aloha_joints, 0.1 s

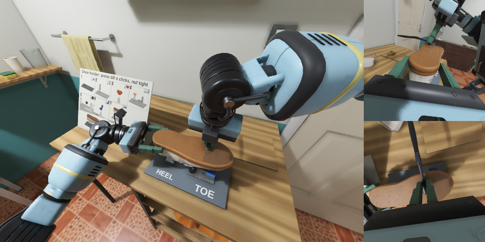R joints 143 30 -98 117 -86 89 113, 462 -111 179, 25 -10 -96, -46 -89 -3, 12. L joints 70 22 -31 86 -59 76 -70, 516 33 140, -22 -97 -1, -97 22 -2, 76. Torso joints 354. Base. Camera 217 -7 465, 77 -7 -64, -8 -100 0
[1.224, 0.378, -0.533, 1.501, -1.029, 1.323, -1.222, 0.69, 2.503, 0.524, -1.706, 2.047, -1.503, 1.560, 1.979, 0.11, 0.354, 0.000, 0.000, 0.000]

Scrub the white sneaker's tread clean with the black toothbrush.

[1.224, 0.379, -0.534, 1.501, -1.029, 1.320, -1.216, 0.60, 2.507, 0.503, -1.692, 2.104, -1.486, 1.562, 2.055, 0.00, 0.354, 0.000, 0.000, 0.000]
